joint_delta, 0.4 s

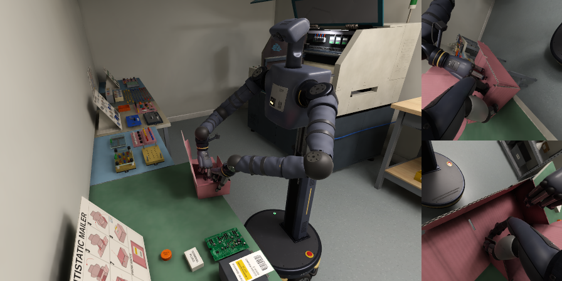R joints 44 23 -61 89 52 -80 -55, 504 -82 886, 26 -37 -89, -19 89 -42, 16, tips 24 45 122, 22 60 122, 2 90 118, -10 40 67, -21 39 61. L joints 57 47 -86 102 76 -35 -57, 495 108 906, 40 -2 -91, 14 99 4, 4, tips 16 -40 123, 23 -59 124, 7 -59 124, -10 -42 59, -22 -41 54. Torso joints 813. Base. Camera 790 947 1613, -28 -85 -45, -94 34 -5

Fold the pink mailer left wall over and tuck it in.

R500495492484497498494502t500498500i500501500m500502500r500500500l500500500 L496493499492499504498496t502473487i499507498m498514494r500500499l501500499 B500500500
